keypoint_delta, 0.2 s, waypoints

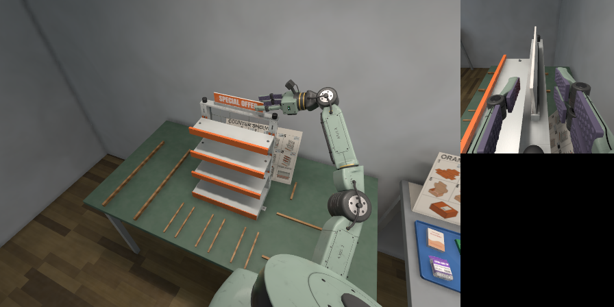R 113 526 805, -87 31 39, 40 -1 92, 45. Base. Camera 1796, -2 70 71, 100 2 0

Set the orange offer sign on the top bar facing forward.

R518495492499497501499497501 B500500500
